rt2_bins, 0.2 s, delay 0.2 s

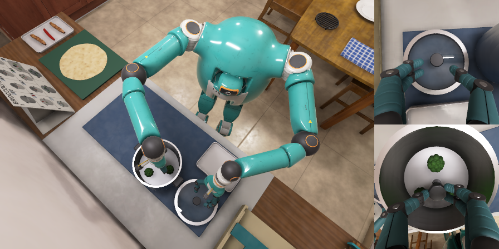R 580 -177 177, -1 -3 -100, -54 -84 3, 27, tips 0 -22 145, 12 22 146, -12 22 146. L 636 45 93, 41 -23 -88, -47 -88 1, 51, tips 0 34 145, 12 -33 147, -12 -33 147. Base. Camera 731 -32 1028, -39 -10 -92, -33 94 4

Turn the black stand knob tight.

0 128 127 128 129 128 37 231 128 128 128 128 128 128 128 128 128 128 128 128 128 128 128 152 128 128 128 128 128 128 128 128 128 128 128 128
